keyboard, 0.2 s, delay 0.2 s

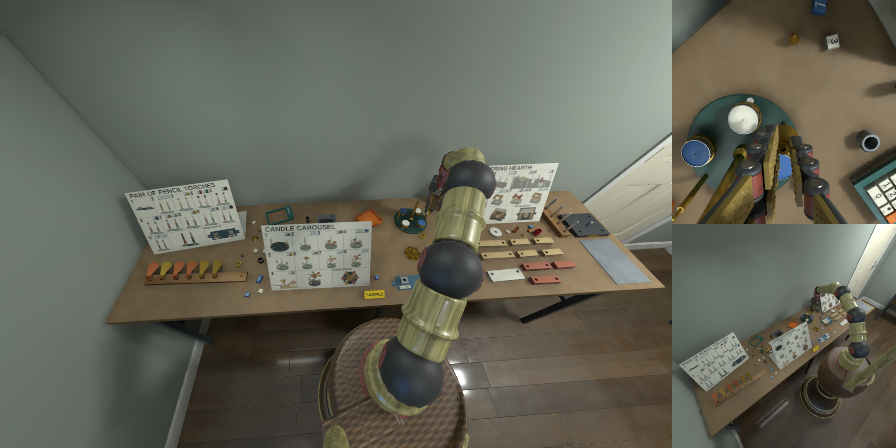R 467 833 741, 0 100 0, 86 0 -52, 10. Base. Camera 938, 0 79 61, 100 0 0

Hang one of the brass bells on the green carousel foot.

> f4 x2
